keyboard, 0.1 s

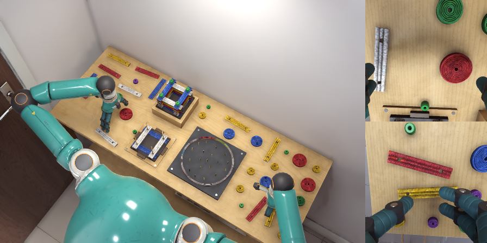R 295 1527 474, 0 100 1, 41 -1 91, 32, tips 0 -25 146, 12 24 147, -12 24 147. L -315 1544 870, 0 100 0, 54 0 84, 126, tips 0 73 145, 12 -72 147, -12 -73 147. Base. Camera 1612, -2 88 48, 100 2 0

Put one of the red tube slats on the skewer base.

L> a16 w18
